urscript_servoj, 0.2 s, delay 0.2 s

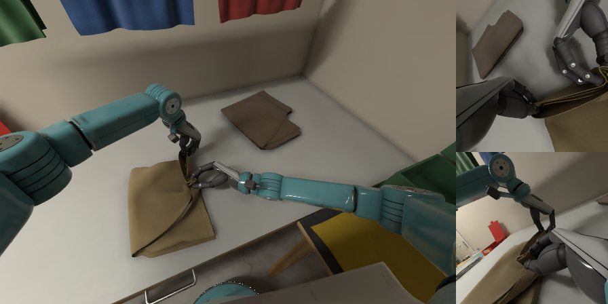R joints 40 38 -74 98 23 3 98, 432 21 887, -14 95 -29, 98 17 6, 6, tips 15 44 124, 22 64 125, 4 65 125. L joints 82 8 -87 58 75 -69 -16, 567 50 884, -8 42 -91, -40 82 41, 0, tips 17 -49 123, 22 -63 125, 5 -53 125. Torso joints 319. Base. Head -12 50. Camera 139 -16 1370, 63 -13 -77, -21 -98 0
servoj([0.7006, 0.6621, -1.2899, 1.7176, 0.3943, 0.0475, 1.7075]) # right
rq_move(240) # right
set_thumb([0.015, 0.044, 0.124]) # right
set_index([0.022, 0.064, 0.125]) # right
set_middle([0.004, 0.065, 0.125]) # right
servoj([1.4361, 0.1388, -1.5200, 1.0070, 1.3106, -1.2123, -0.2852]) # left
rq_move(255) # left
set_thumb([0.017, -0.049, 0.123]) # left
set_index([0.022, -0.063, 0.125]) # left
set_middle([0.005, -0.053, 0.125]) # left
set_torso([0.319])
set_base([0.000, 0.000, 0.0000])
set_head([-0.2080, 0.8727])

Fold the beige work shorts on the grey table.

servoj([0.7118, 0.6701, -1.3158, 1.6876, 0.4023, 0.1010, 1.7194]) # right
rq_move(255) # right
set_thumb([0.020, 0.075, 0.106]) # right
set_index([0.020, 0.042, 0.117]) # right
set_middle([0.004, 0.053, 0.120]) # right
servoj([1.4304, 0.1073, -1.5265, 0.9671, 1.2996, -1.2079, -0.2902]) # left
rq_move(254) # left
set_thumb([0.019, -0.079, 0.106]) # left
set_index([0.020, -0.043, 0.117]) # left
set_middle([0.005, -0.042, 0.119]) # left
set_head([-0.2077, 0.8713])
